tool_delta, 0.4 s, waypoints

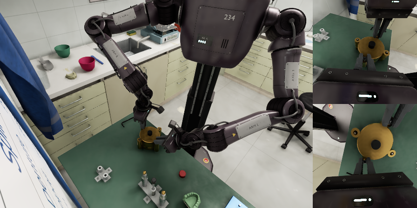R -36 675 592, 0 100 0, -34 0 -94, 11. L 35 671 497, -68 61 40, 50 0 87, 12. Camera 1631, 3 67 74, 100 -4 0

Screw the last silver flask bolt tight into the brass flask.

R499501500499500521489 L500501500488500509488
